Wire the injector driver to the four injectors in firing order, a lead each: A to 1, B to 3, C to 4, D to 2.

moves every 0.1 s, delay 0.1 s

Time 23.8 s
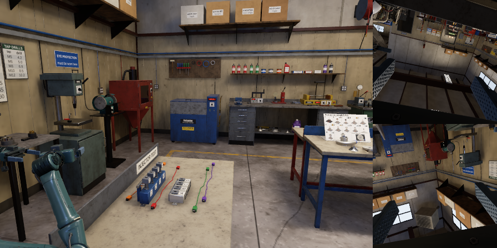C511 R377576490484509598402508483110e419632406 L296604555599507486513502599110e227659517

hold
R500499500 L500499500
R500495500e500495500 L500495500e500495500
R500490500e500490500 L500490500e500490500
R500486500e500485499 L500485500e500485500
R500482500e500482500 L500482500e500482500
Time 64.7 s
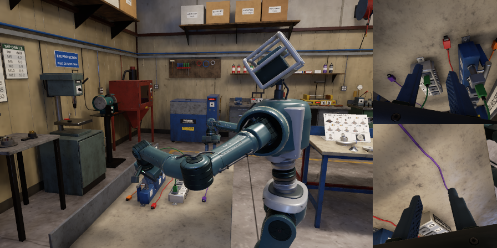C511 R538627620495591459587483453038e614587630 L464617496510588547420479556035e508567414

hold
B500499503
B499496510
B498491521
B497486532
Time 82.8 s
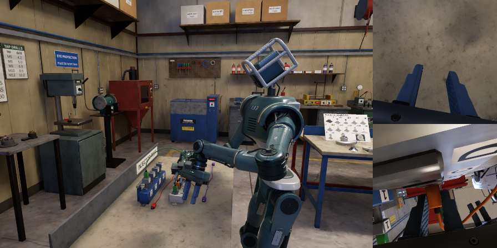C511 R488641550482540410598500480019e569619624 L502622470474593473427500568035e565567428

R500499500500499499516
R501500500
R500500501500500500500
R500501501
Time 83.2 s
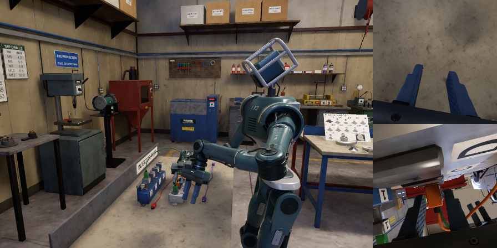C511 R489641550483540410598499481035e569619624 L502621470474593473427500568035e565567428

hold
hold
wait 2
R500498504501500500500
R501495510503499500500
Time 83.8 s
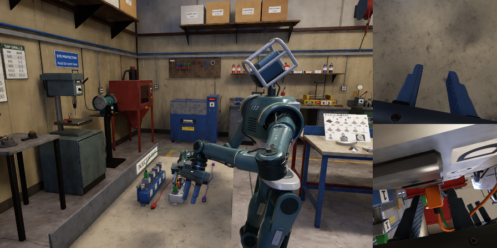C511 R489640550482541410598499480035e569618624 L502621470474593473427500568035e565567428

R502490519510499500500
R504487527518498500500
R508485532525498500500
R511484535530497500500e486482527
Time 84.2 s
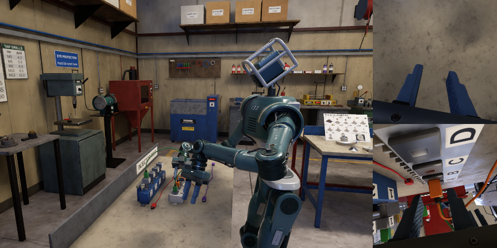C511 R491635561484561422598503483035e566614635 L502621470474593473427500568035e565567428

R515487536532497499500
R518490538533497499500
R520497540533497499500
R521502542532496499500
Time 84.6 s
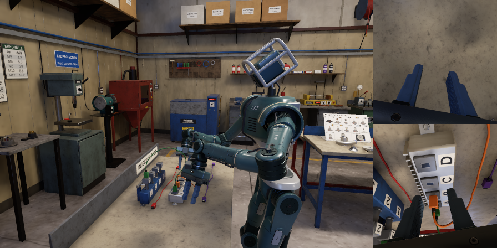C511 R498631576488590458599509490035e560606644 L502621470474593473427500568035e565567428

R522507543532495498500
R521510543532495498500e490479516
R519513544533494499500e486472519
R517513543533493499500e483468517
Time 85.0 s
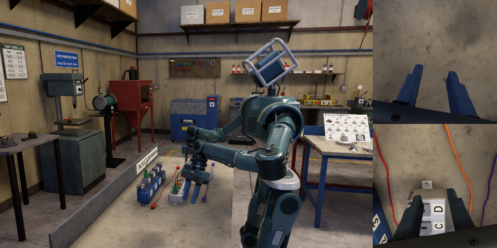C511 R507635594491600502600509501035e556597652 L502621470474593473427500568035e565567428

R514513541532493498500e480469509
R510512537531494499500e479472501
R506513533530494499500e479478493
R503512528528495499500e480483487
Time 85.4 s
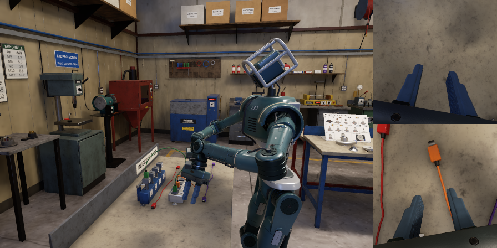C511 R512640609490591541599505512035e550587654 L502621470474593473427500568035e565567428

R500510520521496500500e484487487
R499508512513498500500e488490490
R500504506506499500500
hold
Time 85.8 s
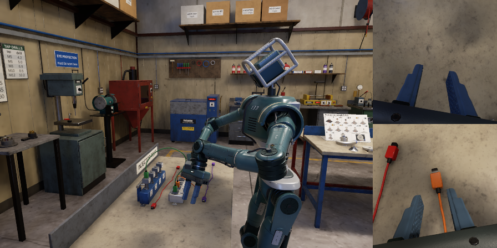C511 R512644616488577563598500518035e543581650 L502622470474593473427500568035e565567428

R500500500
hold
R500502500
R500506504e499496501
R499510509500501500500e497492502
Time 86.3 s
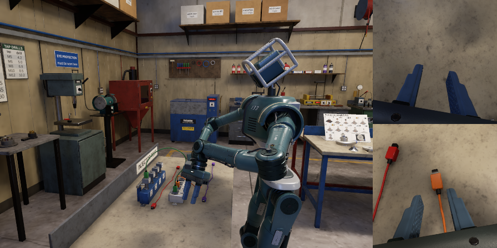C511 R512644616488577563598500518035e543581650 L502621470474593473427500568035e565567428

R498515514500502500500e498491504
R498519516e499493504
R498518515499501500500e501497504
R498516512
